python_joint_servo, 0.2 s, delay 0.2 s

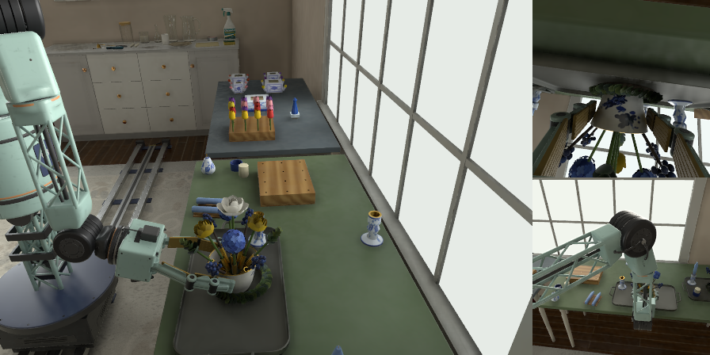R joints 53 72 105 128 70 3, 779 -571 59, 95 -3 -30, 3 100 0, 109. Torso joints 158. Base. Camera 849 -1296 689, 4 88 -48, 100 -6 -3
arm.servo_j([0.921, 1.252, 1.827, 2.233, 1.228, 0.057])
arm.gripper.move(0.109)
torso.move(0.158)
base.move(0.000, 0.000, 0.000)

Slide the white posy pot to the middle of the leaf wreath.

arm.servo_j([0.912, 1.254, 1.817, 2.236, 1.228, 0.061])
arm.gripper.move(0.107)
